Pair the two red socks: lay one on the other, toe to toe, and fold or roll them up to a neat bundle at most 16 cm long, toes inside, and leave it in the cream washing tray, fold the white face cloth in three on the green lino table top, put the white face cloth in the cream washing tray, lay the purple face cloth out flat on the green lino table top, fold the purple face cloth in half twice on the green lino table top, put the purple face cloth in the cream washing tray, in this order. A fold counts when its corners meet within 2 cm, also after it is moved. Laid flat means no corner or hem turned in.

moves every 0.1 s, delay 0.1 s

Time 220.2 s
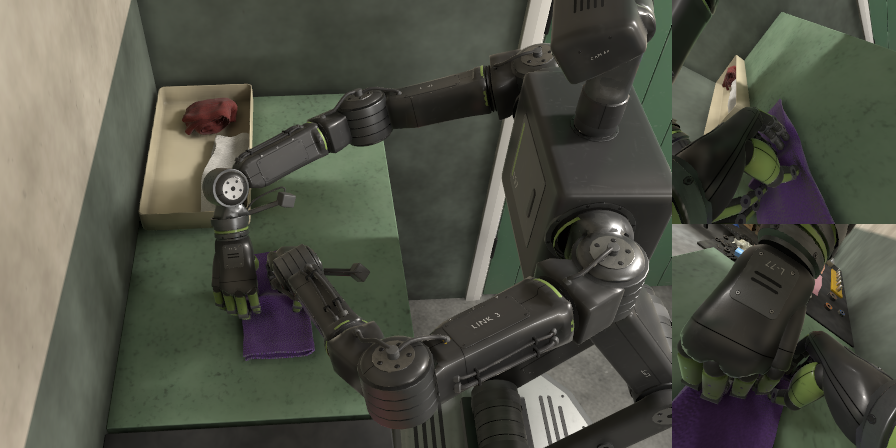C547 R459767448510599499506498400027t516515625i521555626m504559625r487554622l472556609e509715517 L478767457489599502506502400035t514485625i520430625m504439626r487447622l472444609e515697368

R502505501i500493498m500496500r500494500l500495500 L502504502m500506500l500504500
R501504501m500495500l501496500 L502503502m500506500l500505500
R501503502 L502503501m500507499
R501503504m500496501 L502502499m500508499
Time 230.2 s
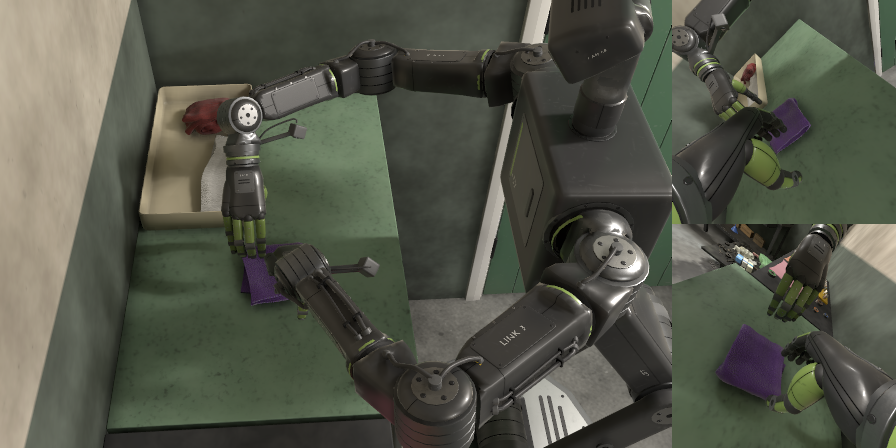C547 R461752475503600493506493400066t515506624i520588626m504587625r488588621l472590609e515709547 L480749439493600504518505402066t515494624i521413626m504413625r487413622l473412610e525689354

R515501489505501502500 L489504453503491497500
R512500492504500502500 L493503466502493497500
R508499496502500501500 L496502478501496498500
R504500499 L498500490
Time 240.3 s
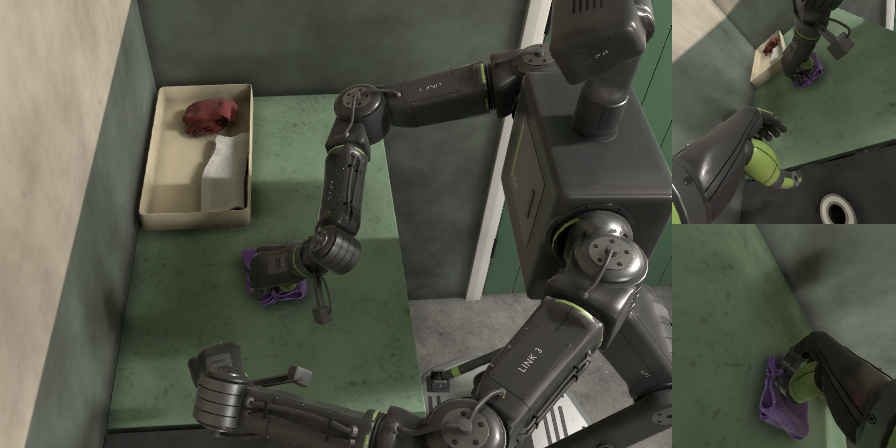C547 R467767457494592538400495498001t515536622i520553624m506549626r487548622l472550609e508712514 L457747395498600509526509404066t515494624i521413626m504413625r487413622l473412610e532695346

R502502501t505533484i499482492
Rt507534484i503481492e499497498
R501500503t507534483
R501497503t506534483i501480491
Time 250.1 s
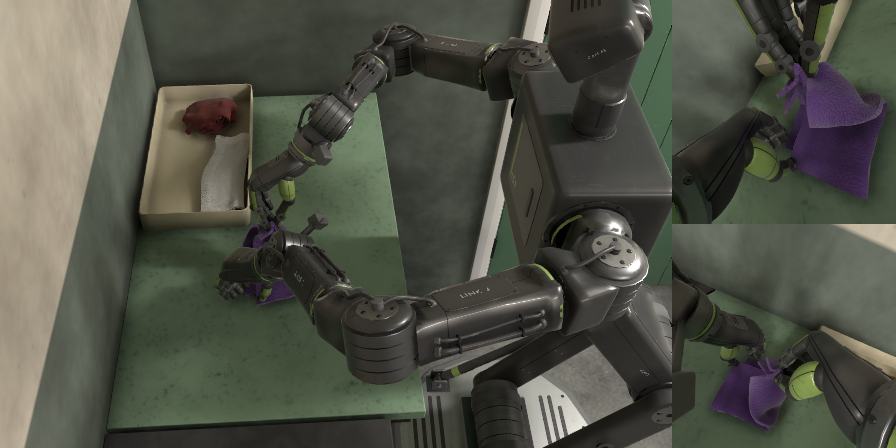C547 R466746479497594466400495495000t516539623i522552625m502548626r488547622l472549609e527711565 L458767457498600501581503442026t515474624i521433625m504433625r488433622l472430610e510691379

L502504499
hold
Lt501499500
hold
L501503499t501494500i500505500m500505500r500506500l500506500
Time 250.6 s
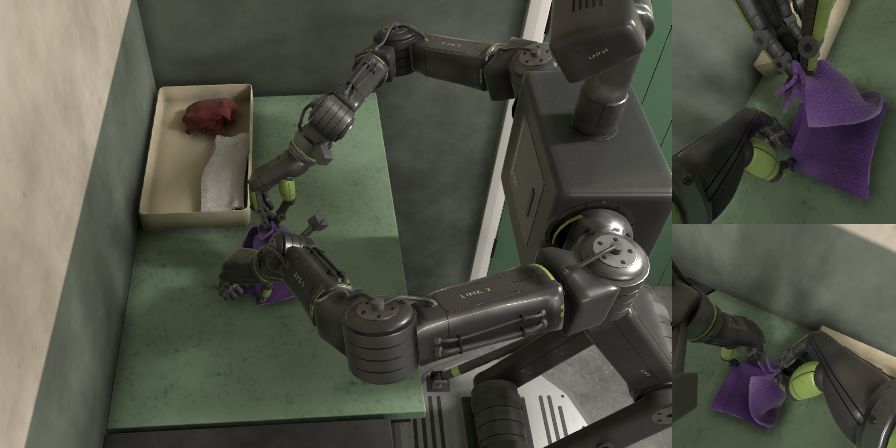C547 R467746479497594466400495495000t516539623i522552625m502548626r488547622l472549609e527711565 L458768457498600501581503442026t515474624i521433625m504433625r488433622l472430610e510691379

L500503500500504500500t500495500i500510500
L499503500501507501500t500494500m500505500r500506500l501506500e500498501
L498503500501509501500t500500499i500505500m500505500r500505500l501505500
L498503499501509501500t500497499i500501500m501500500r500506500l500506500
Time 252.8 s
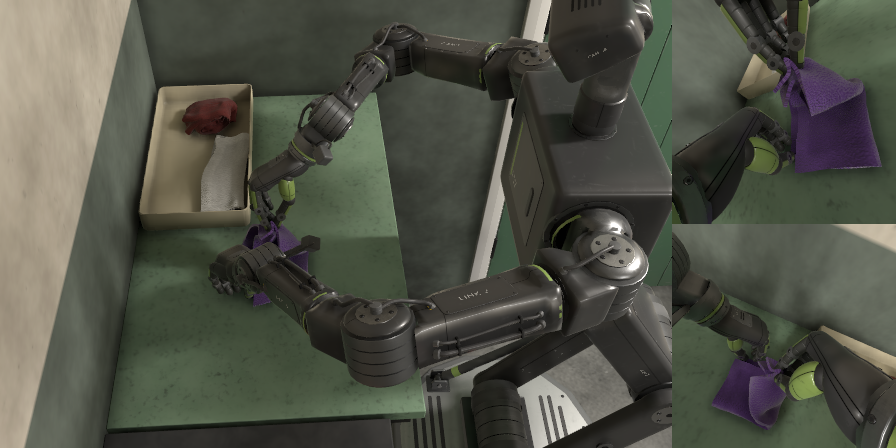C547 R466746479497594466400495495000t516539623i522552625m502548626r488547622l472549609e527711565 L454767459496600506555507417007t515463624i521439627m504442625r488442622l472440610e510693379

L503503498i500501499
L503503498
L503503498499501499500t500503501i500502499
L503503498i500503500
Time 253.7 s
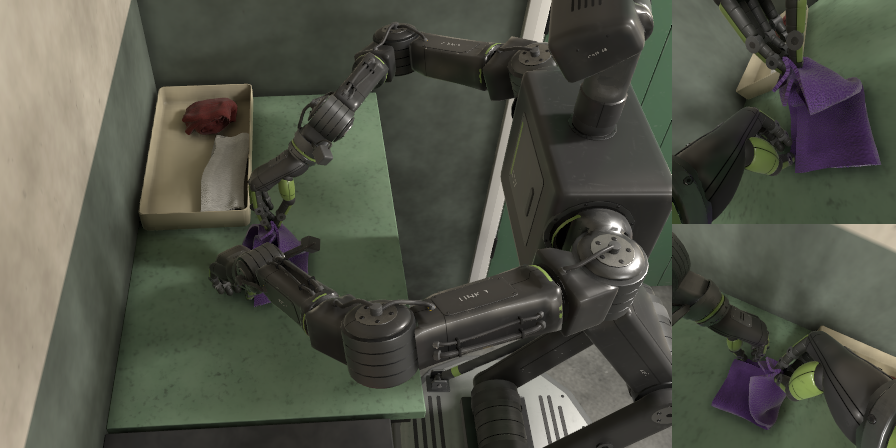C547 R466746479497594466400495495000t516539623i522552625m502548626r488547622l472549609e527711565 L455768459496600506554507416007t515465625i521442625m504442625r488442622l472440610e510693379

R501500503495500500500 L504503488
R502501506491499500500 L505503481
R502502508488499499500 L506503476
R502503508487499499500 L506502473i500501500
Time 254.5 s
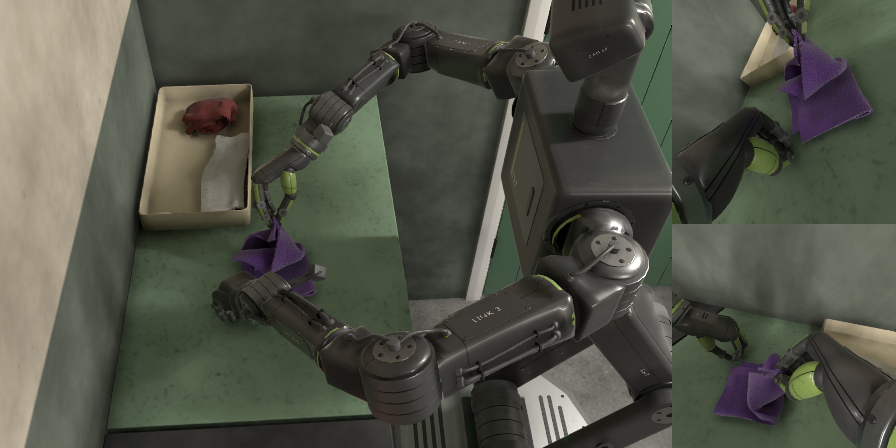C547 R467749483499579439400495495000t516539623i522552625m502547626r488547622l472549609e539716574 L458768441496600505554507416004t516462624i521444625m504442625r488442622l472440610e517693365

R502513500492499500500 L507502473i500499500
R502513500492500500500 L506502473t497508502
R502512500493500500500 L506503475
R501508500495500500500 L505503481
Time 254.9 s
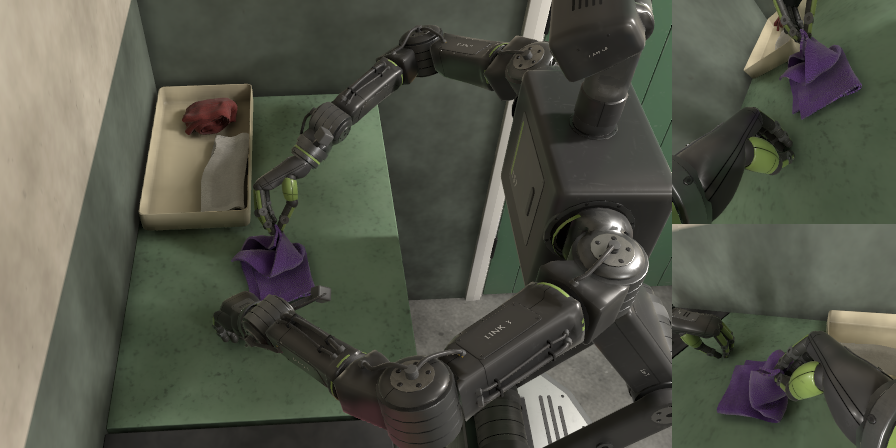C547 R467754483500572431400495495000t516539623i522552625m502547626r488547622l472549609e542719575 L459768432496600506554507416005t516462624i521443625m504442625r488442622l472440610e521694359

R501505500497500500500 L504503487t498508502
hold
Lt498509501
hold
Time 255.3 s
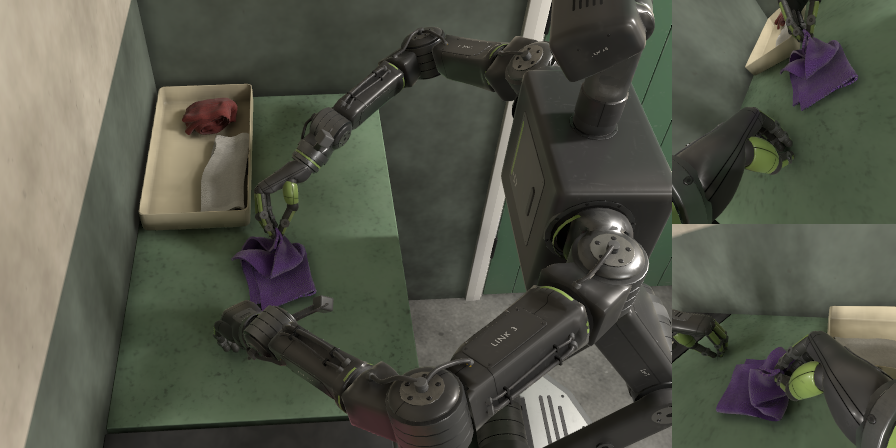C547 R467756483500570428400495495000t516539623i522552625m502547626r488547622l472549609e543721575 L460768429496600506554507416005t515463625i521443625m504442625r488442622l472440610e523695355

hold
R501496499 L502499497t498517501i500492500m500492500r500492500l501493500
R501494500502500500500 L502494499499502499500t498528500i500483500m500486500r500485500l500488500
R501490501504500500500 L502487505499505499500t499528499m500486500
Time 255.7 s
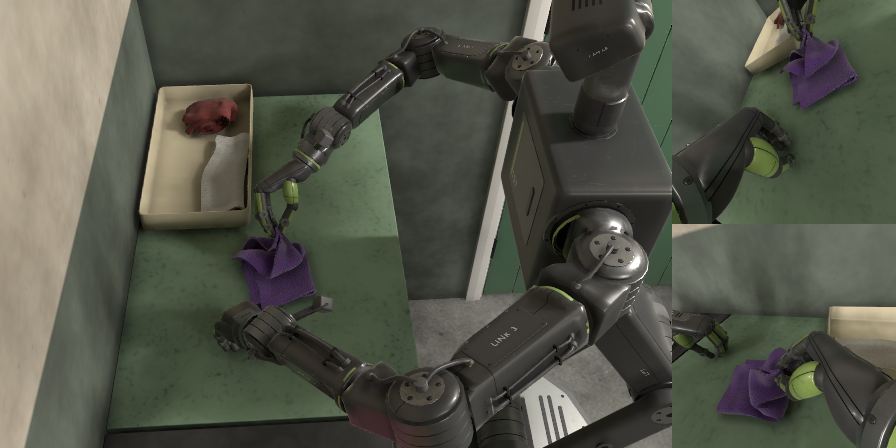C547 R467755483500571429400495495000t516539623i522552625m502547626r488547622l472549609e543720576 L460767428497600505553506416027t513478625i521435626m504435625r488435622l473434610e524695355

R501487501505500500500 L503482515499507500500t501509499m500490500r500490500l500491500e492492509
R501484502506500500500 L505483529499510500500t502495500l500493499e487493517
R501482503506500500500 L507486541499513499500t501490500e483497524
R500484502505500501500 L507490544499513499500t501493500
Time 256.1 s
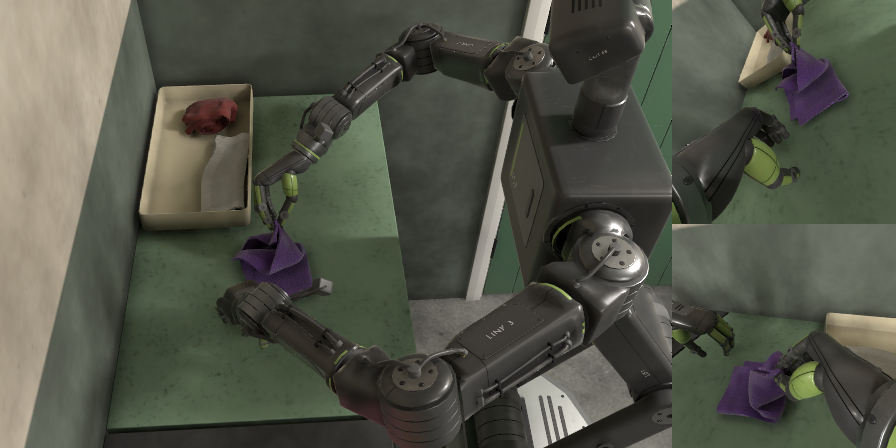C547 R467750484500576435400495494000t516539623i522552625m502547626r488547622l472549609e542718576 L462761437498600504543504410045t514486624i521426626m504426625r488425622l472425609e521692359

R501490502504501500500 L507496541499512500500l500499500
R501493500 L505501536500510500500
R501497499501500500500 L505507529500507500500t500499500
L503510517500504500500
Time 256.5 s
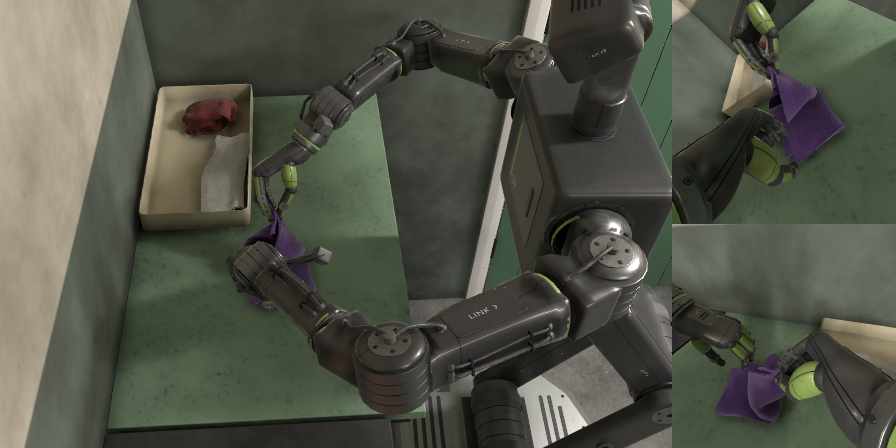C547 R467747485499579438400495495000t516539623i522552625m502547626r488547622l472549609e540715576 L464761454500600503527503404041t515481624i521426626m504426625r488425622l472423609e514694371

L502511507
L502511501e499505504
L501510499
L501508499
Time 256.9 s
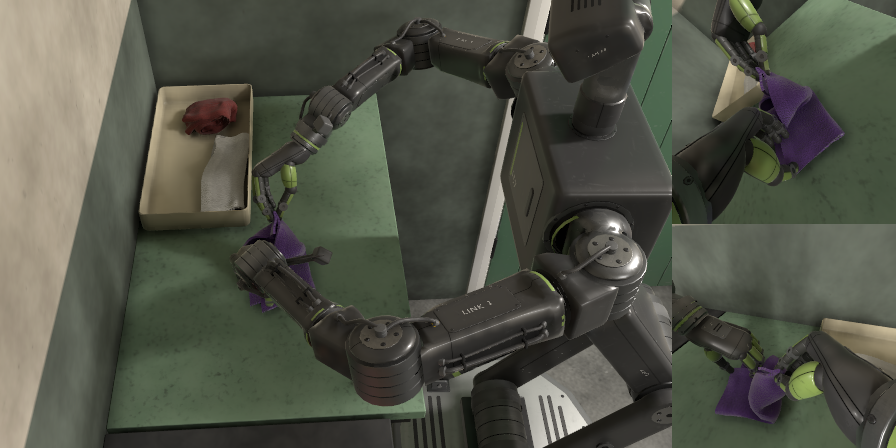C547 R467746485499579438400495495000t516539623i522552625m502547626r488547622l472549609e540715576 L464766458500600502525502403040t515481624i521426625m504426625r488425622l472423609e512697375

L501506499
L501504498
hold
hold
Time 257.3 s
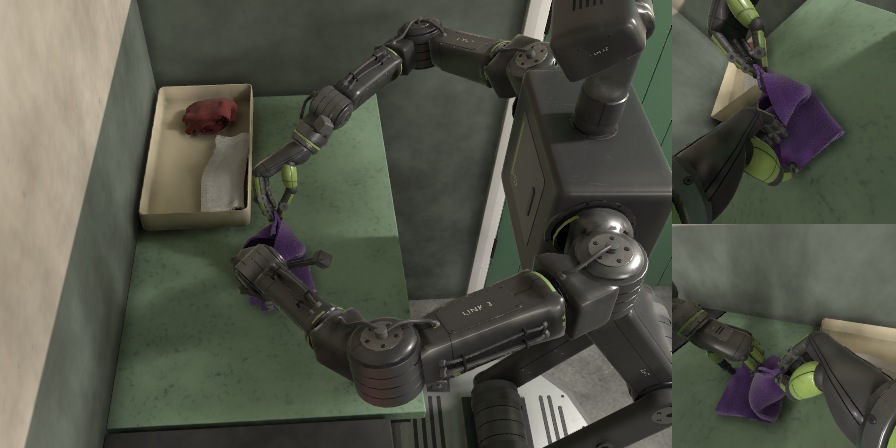C547 R467747485499579438400495495000t516539623i522552625m502547626r488547622l472549609e540715576 L464767458499600503525503403040t515481624i521426625m504426625r488425622l472423609e512698375

hold
R501499499499500500500 L502504493499501500500m501499501
R500499499 L503504488i500499500
R499500500498500500500 L504504481499502499500
R499501499496500500500 L504504474499503499500
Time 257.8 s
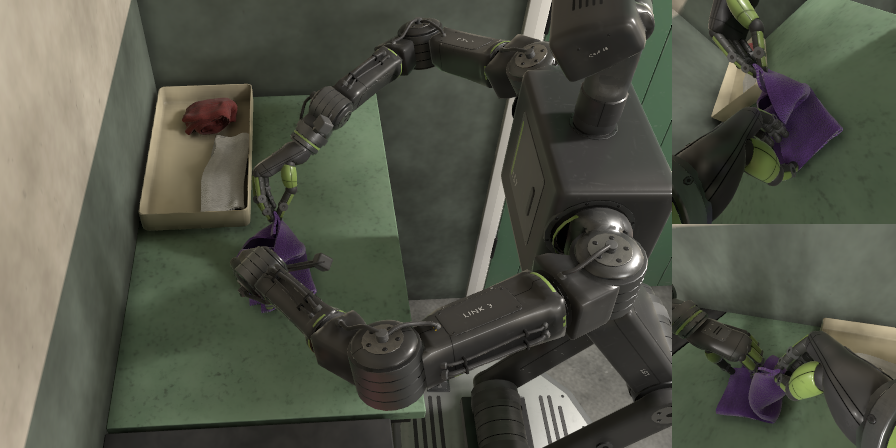C547 R467747485500578438400495495000t516539623i522552625m502547626r488547622l472549609e540715576 L464767456499600504523504403041t515480624i521423626m504424626r488425622l472423609e513699374

R499503499496500500500 L505504471498503499500i499503500m500502500
R499504499496499500500 L505504471498503499500t500497500i500502500r500504500l500504500
R499507498495499500500 L505505472t500493499i500504499m499503499e508502486
R500511497495500500500 L505505473499502499500t501490498i500507499m500504499e508500486
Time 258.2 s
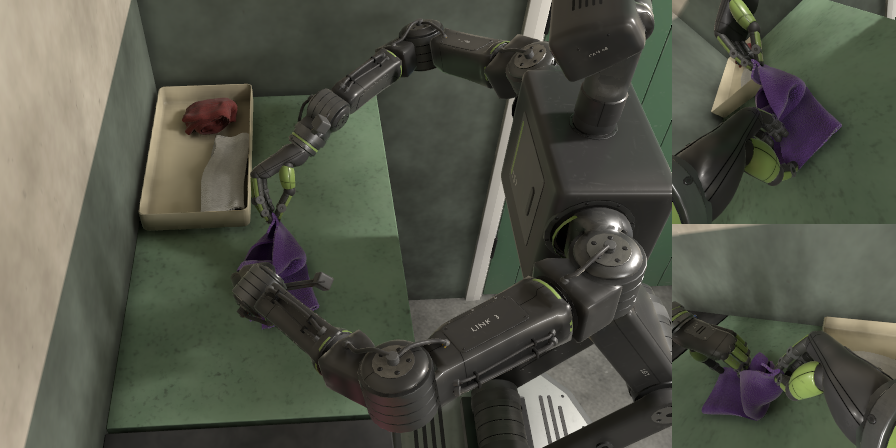C547 R466748485500574433400495494000t516539623i522552625m502547626r488547622l472549609e541716576 L465767447499600504519504402041t515479624i521423626m505423626r488426622l472424609e516700367

R500514497495500500500 L505505472498503499500l500502500
R500513497495500500500 L505504473498503499500t500498500i500505500m500503500r500501500
R499509498496500500500 L505504477t499502501i500504500l500502500
R500507498 L504504482499501500500t499504501i500503500r500502500
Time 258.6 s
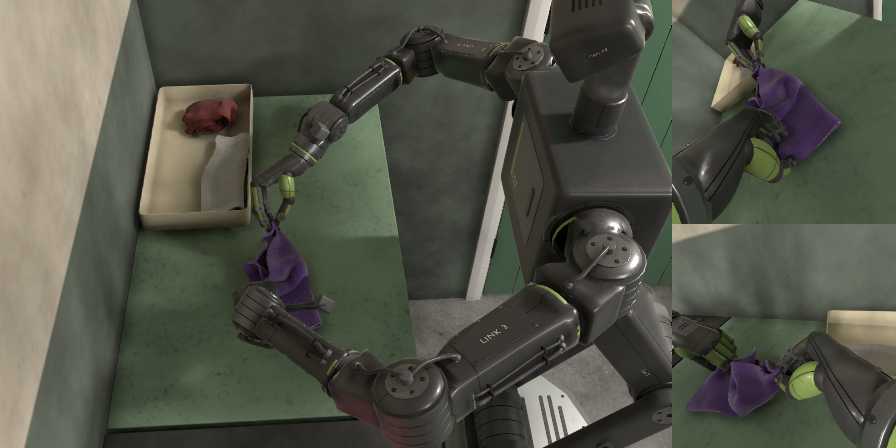C547 R466753484500569427400495495000t516539623i522552625m502547626r488547622l472549609e543720575 L467767437499600504515504401031t516470622i521424625m504425625r488429622l472427609e520700361

R500504499499500500500 L503504488
L502504493498501499500t500503501
Ri497479490 Lt500503501i500504500
R501498500
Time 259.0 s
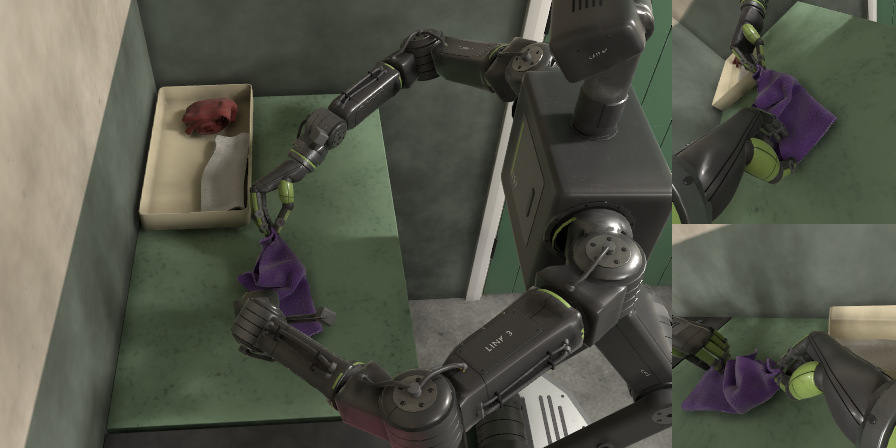C547 R465756483500567426400495495000t516540623i522552625m502547626r488547622l472549609e543721575 L467767433499600504514504401036t515474624i521423626m504424625r488431622l472429609e521701359

Lt500502500i500503500
hold
Re498496500 L502503496t500502500m500503500
R501499498 L501499496
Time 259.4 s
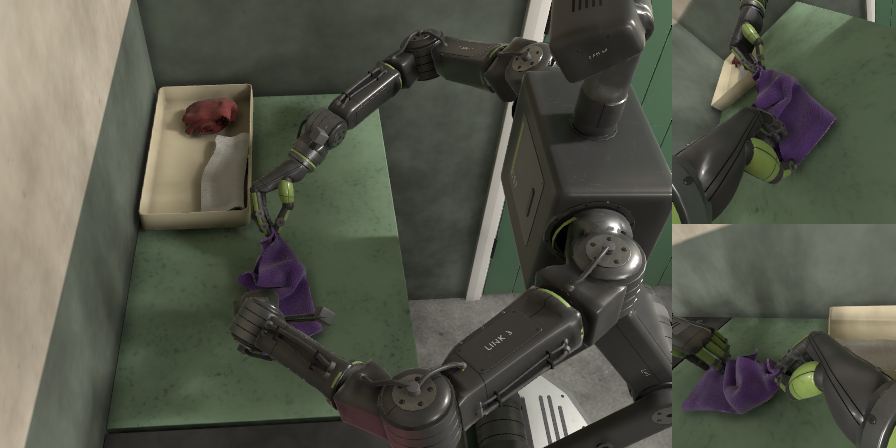C547 R465756483500567426400495495000t516539623i522552625m502547626r488547622l472549609e543721575 L467767433499600504514504401037t515476624i521423626m504424625r488431622l472429609e521701359

R501498498 L496496498
L488493500499499500500
R501498499 L485491502499498500500t500504501m500501500r500494500l500494500
L486492503m500499500
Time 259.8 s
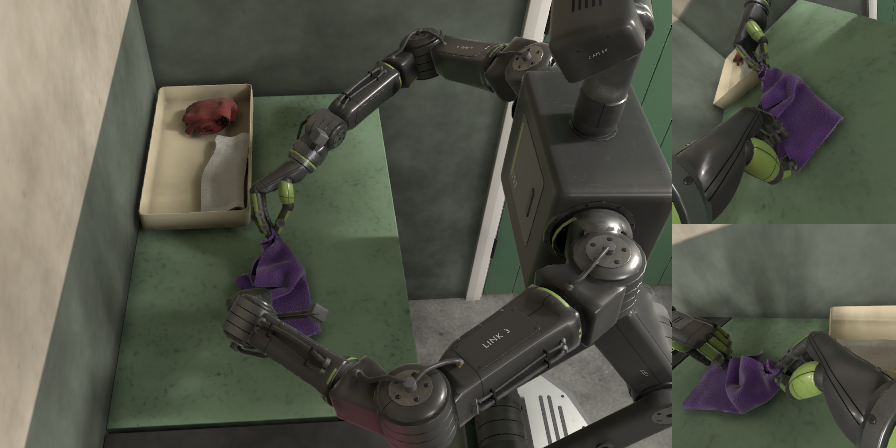C547 R465756483500567426400495495000t516539623i522552625m502547626r488547622l472549609e542721575 L463765433500600503515503401036t515478624i521425626m504426625r488430622l472428609e520700361

L491495502500499500500t500503500m500499500
L496497500
R502499499 L500498499
hold
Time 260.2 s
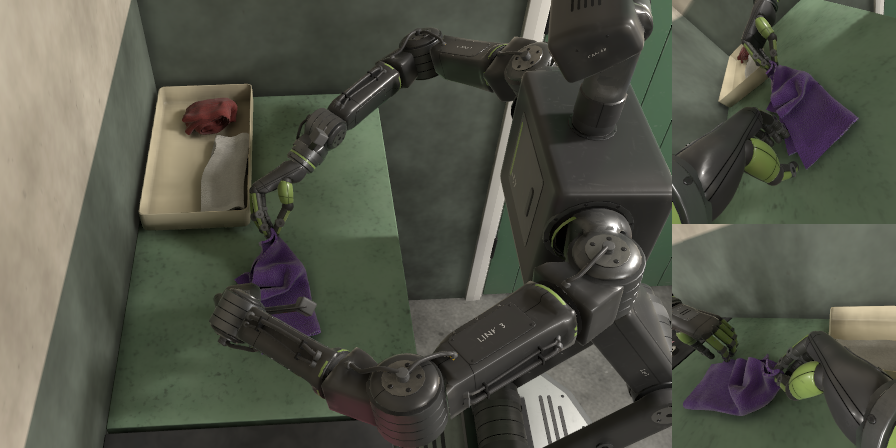C547 R465756482500567426400495495000t516539623i522552625m502547626r488547622l472549609e542721575 L460763434500600503516503401040t515480624i521426626m504426625r488425622l472423609e518700363

hold
hold
L506501502503500501500
L511502504506500501500
L513504504508500501500e507507491
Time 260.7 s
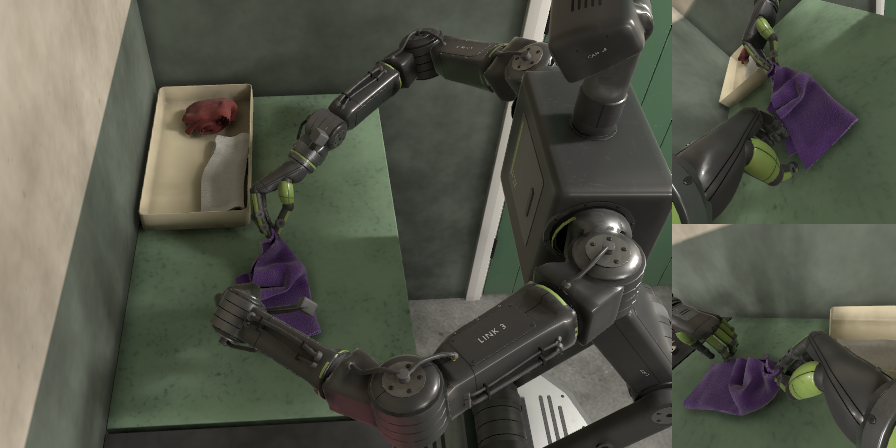C547 R465756483500567426400495495000t516539623i522552625m502547626r488547622l472549609e542721575 L461764434499600504516504401040t515481624i521426626m504426625r488425622l472423609e519701362

L511505504507500501500e507507492
L508507502504500501500
L505507501
L508503499
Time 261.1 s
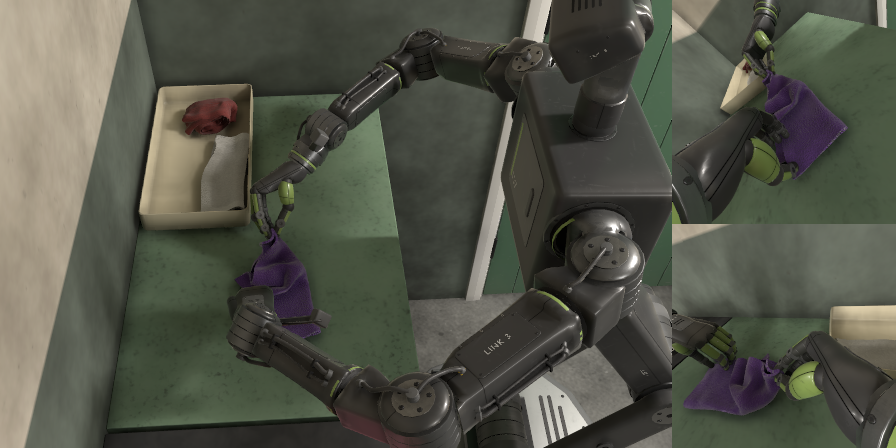C547 R465756482500567426400495495000t516539623i522552625m502547626r488547622l472549609e542721575 L465766436498599513516514402040t515480624i521426626m504426625r488425622l472423609e522704359

L515503499
L521502499
L525502498
L528502498t504502501
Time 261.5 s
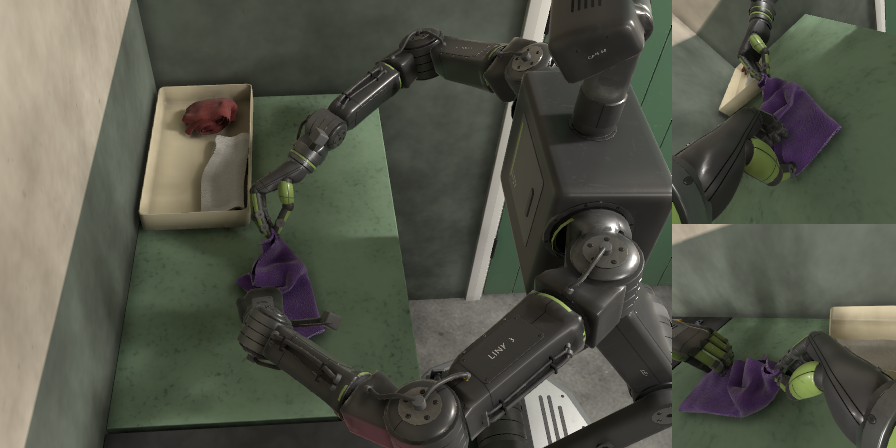C547 R465756482500567426400495495000t516539623i522552625m502547626r488547622l472549609e542721575 L470767436497599514516514402038t513479624i521426626m504426625r488425622l472423609e524703356

L527502498t504503501
L524502498e508496491
L520500498t505504501e506494493
L512493498499500499500
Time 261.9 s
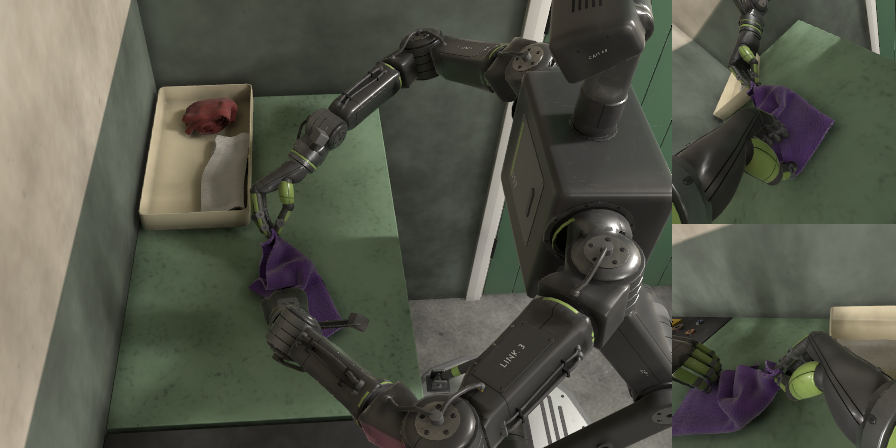C547 R465756482500567426400495495000t516539623i522552625m502547626r488547622l472549609e542721575 L480767435497599513516514402038t513479624i521426626m504426625r488425622l472423609e529701350

L502485498497500499500
L484482499496500499500t500501500
L469485500495500499500t498499500
L460494502495500499500
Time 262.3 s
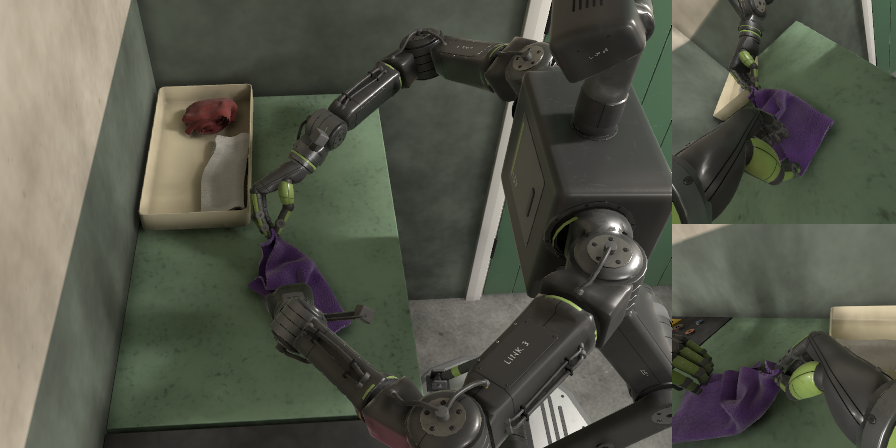C547 R465756482500567426400495495000t516539623i522552625m502547626r488547622l472549609e542721575 L478761434499600509516509402042t517482625i521426626m504426625r488425622l472423609e526697353

L458502503496500499500e476502531
L466506503497500500500
L478506503498500501500
L491504501
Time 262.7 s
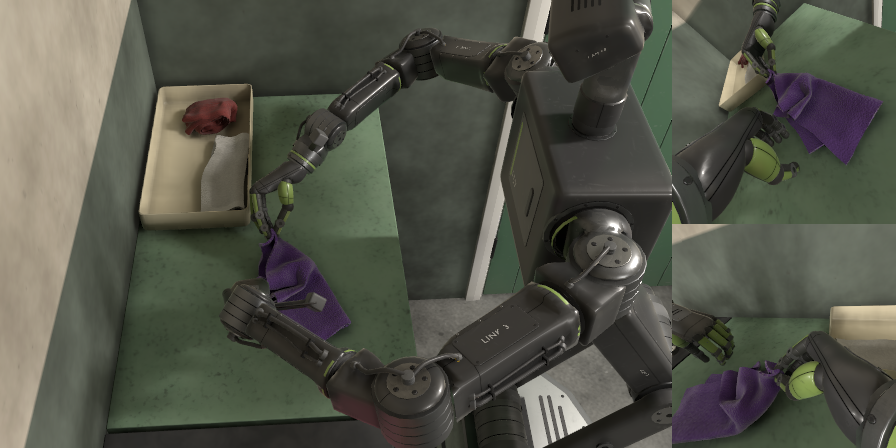C547 R465756482500567426400495495000t516539623i522552625m502547626r488547622l472549609e542721575 L461762435500600503516503401041t516481625i521426626m504426625r488425622l472423609e518699364

hold
hold
L500498500499500500500
L500499500
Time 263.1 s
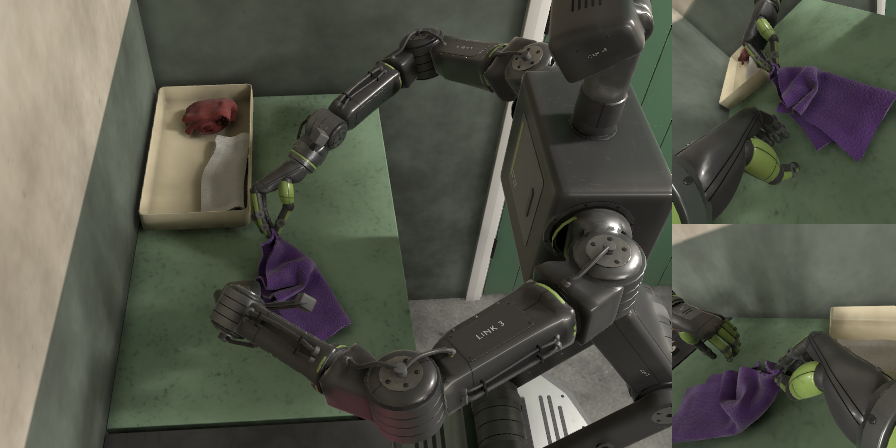C547 R465756482500567426400495495000t516539623i522552625m502547626r488547622l472549609e543721575 L460763436500600503516503401041t516481625i521426626m504426625r488425622l472423609e518699364

hold
hold
hold
L505499500500496501500t499495499i500502500m500501500r500502500l500502500
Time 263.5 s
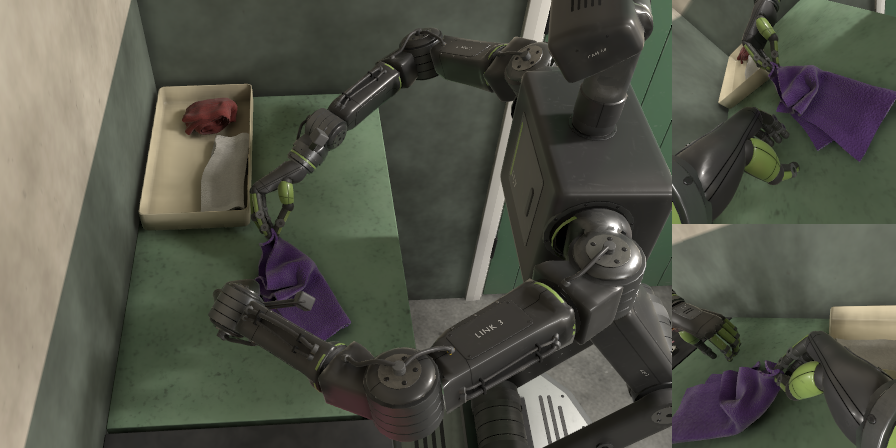C547 R465756482500567426400495495000t516539623i522552625m502547626r488547622l472549609e542721575 L460763436500600502516502401041t516481625i521426626m504426625r488425622l472423609e517699365

L509501502499493502500t500491498i500505499m500502499
L514502504498489504500t500496499i500502500m500501500
L518503506498486505500t500502500m500501500
L517502508499487504500
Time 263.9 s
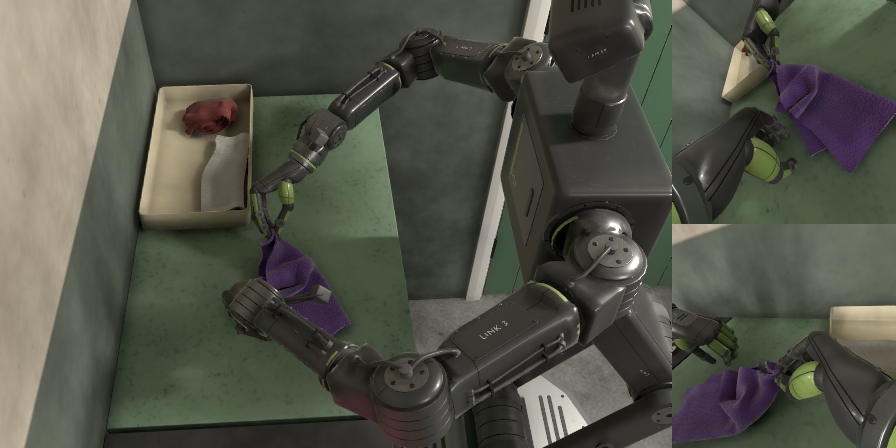C547 R465756482500567426400495495000t516539623i522552625m502547626r488547622l472549609e542721575 L464764437496600500529501404032t516475624i521429625m504427625r488427622l472425609e519696361

Re499500499 L513503510499490502500e498483503
L509504511500493501500
L506505509500496500500
L504505505500498500500
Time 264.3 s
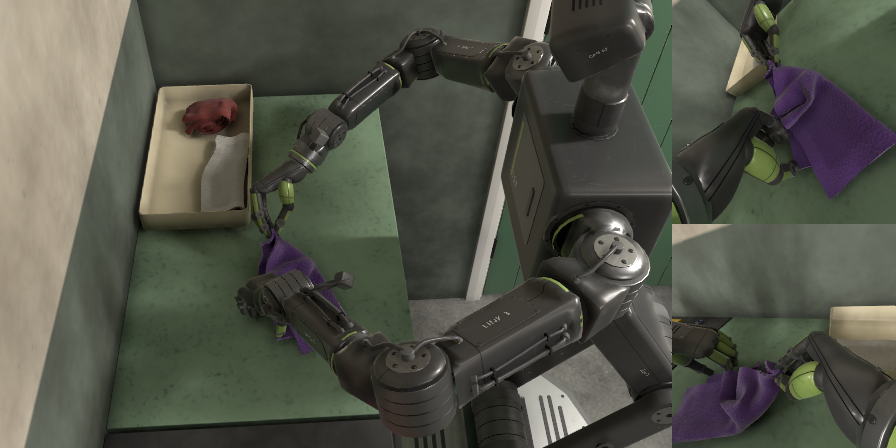C547 R465756483500567426400495495000t516539623i522552625m502547626r488547622l472549609e542721575 L468766441493600498541501409036t515479624i521428625m504427625r488427622l472425609e519690361

L502504502500499500500
L502503500
Lt500499500i500498500
Li500497500
hold
